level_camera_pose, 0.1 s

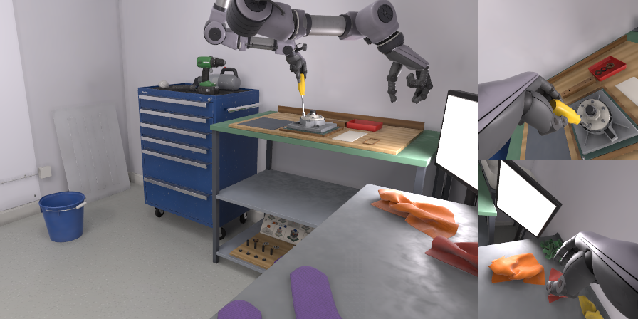R 442 123 1007, 0 100 0, 100 0 -3, 41, tips 15 19 124, 23 75 126, 5 75 125, -11 40 66, -27 38 59. L 293 146 1819, 11 99 0, -52 5 -86, 19, tips 14 -29 124, 22 -64 125, 5 -62 125, -12 -43 56, -28 -40 50. Base. Camera 1243, 0 29 96, 100 -1 0
R610531502500600500600500497041t500500500i500500500m500500500r500500500l500500500 L573537705511599500448505414019t500500500i500500500m500500500r500500500l500500500 B500500500

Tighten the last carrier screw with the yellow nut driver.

R610531502500600500600500497042m500501500 L573537705512599501428509431004t507464484i498525489m500512494
